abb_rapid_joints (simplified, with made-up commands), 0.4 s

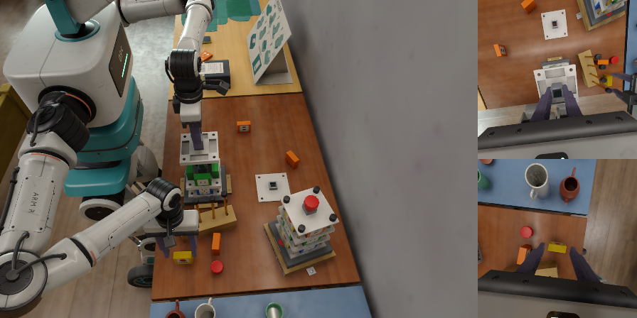R joints 102 92 -130 139 -117 78 -36, 249 -378 81, -1 -12 -99, -100 4 0, 65. L joints 101 -8 -89 92 -79 89 99, 318 -119 251, 0 0 -100, -1 -100 0, 27. Torso joints 386. Base. Camera 391 -721 931, 5 61 -79, 100 -9 -1
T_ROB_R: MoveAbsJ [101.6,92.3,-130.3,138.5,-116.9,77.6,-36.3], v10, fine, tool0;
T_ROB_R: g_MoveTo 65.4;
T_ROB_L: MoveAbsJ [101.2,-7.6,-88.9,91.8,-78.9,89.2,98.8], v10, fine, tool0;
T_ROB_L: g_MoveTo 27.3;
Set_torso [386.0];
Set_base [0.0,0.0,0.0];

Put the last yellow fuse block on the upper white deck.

T_ROB_R: MoveAbsJ [100.7,91.7,-130.9,138.1,-117.9,76.2,-35.8], v20, fine, tool0;
T_ROB_L: MoveAbsJ [101.2,-7.6,-88.9,91.9,-78.8,89.3,98.8], v10, fine, tool0;
T_ROB_L: g_MoveTo 19.3;
Set_base [0.1,0.0,0.0];
